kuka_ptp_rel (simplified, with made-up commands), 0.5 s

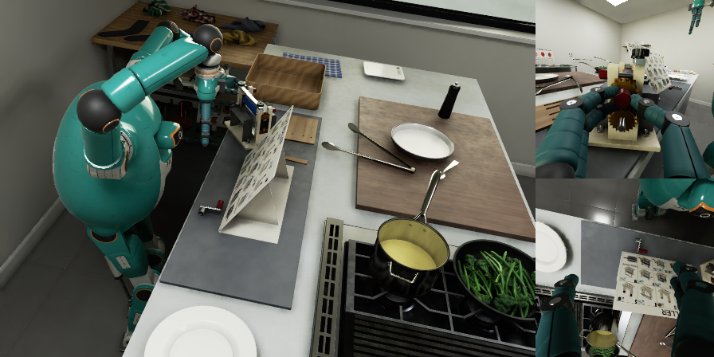R joints 4 143 42 93 -31 107 127, 277 -265 405, 0 0 -100, 0 100 0, 126, tips 0 -75 146, 12 74 147, -12 74 147. L joints 76 99 -118 83 40 86 132, 404 423 138, 45 -89 9, -89 -45 0, 12, tips 0 14 144, 12 -16 146, -12 -14 145. Torso joints 486. Base. Camera 292 -1326 1078, 12 77 -62, 99 -8 10

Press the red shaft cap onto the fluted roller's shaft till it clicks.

L: PTP_REL {A1 0.00, A2 -0.09, A3 0.07, A4 0.13, A5 0.04, A6 -0.21, A7 -0.08}
L: GRIP(0.0)
